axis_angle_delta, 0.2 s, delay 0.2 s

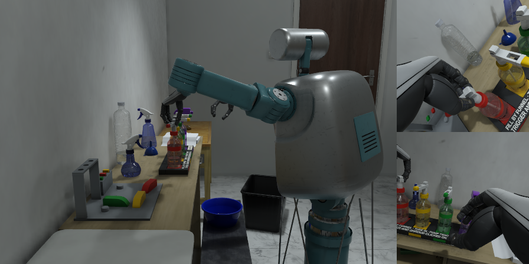R 578 -28 950, -4 64 -77, 81 47 35, 32, tips 15 24 124, 21 70 125, 4 71 125. L 541 300 968, 0 0 -100, -91 -40 0, 12, tips 15 -31 124, 24 -58 126, 6 -58 125. Base. Camera -521 1212 1225, 69 -69 -21, -71 -71 -2

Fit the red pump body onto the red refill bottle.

right position: 0.0 0.0 0.0; thumb: 0.0 0.0 0.0; index: 0.0 0.0 0.0; middle: 0.0 0.0 0.0
left position: 0.2 0.1 -0.1; rotation: 0.00 0.00 -1.00 39.9; gripper: 0.0; thumb: 0.2 -2.0 -0.7; index: -0.2 1.1 -0.4; middle: 0.0 0.8 -0.4
base: 0.0 0.0 0.0
